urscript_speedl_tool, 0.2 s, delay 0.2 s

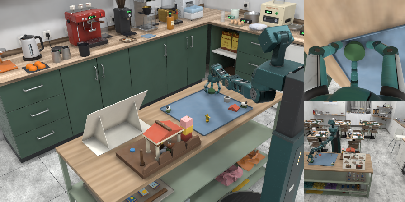R 422 1085 2073, -7 99 10, -15 9 -98, 69, tips 0 -43 153, 37 21 153, -37 21 153. Base. Camera 1111, -2 49 87, 100 4 0

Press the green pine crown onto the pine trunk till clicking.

speedl(in_tool([0.000, 0.000, 0.000, 0.00, 0.00, 0.00]), a=5)
rq_move(174)
set_thumb([0.000, 0.047, 0.000])
set_index([-0.042, -0.026, 0.000])
set_middle([0.042, -0.021, 0.000])
set_base([0.000, 0.000, 0.00])
